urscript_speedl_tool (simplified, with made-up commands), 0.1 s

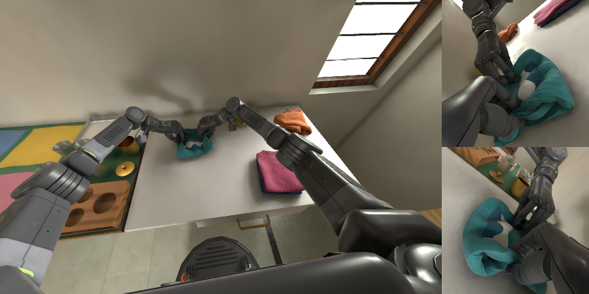R -79 531 499, -23 97 0, -97 -23 -4, 3, tips 14 37 125, 21 55 127, 2 54 125, -14 49 122, -28 49 109. L -188 531 476, 22 97 7, -92 23 -30, 0, tips 15 -37 125, 21 -53 126, 1 -52 125, -13 -48 122, -27 -49 110. Base. Head -8 48. Camera 1381, 0 77 64, 100 -1 0

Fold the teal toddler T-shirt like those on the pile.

right: speedl(in_tool([0.000, 0.000, 0.000, 0.00, 0.00, 0.00]), a=5)
right: rq_move(255)
right: set_thumb([0.000, 0.000, 0.000])
right: set_index([0.000, 0.000, 0.000])
right: set_middle([0.000, 0.000, 0.000])
right: set_ring([0.000, 0.000, 0.000])
right: set_little([0.000, 0.000, 0.000])
left: speedl(in_tool([0.000, 0.000, 0.000, 0.00, 0.00, 0.00]), a=5)
left: rq_move(255)
left: set_thumb([0.000, 0.000, 0.000])
left: set_index([0.000, 0.000, 0.000])
left: set_middle([0.000, 0.000, 0.000])
left: set_ring([0.000, 0.000, 0.000])
left: set_little([0.000, 0.000, 0.000])
set_base([0.000, 0.000, 0.00])
set_head([0.00, 0.00])
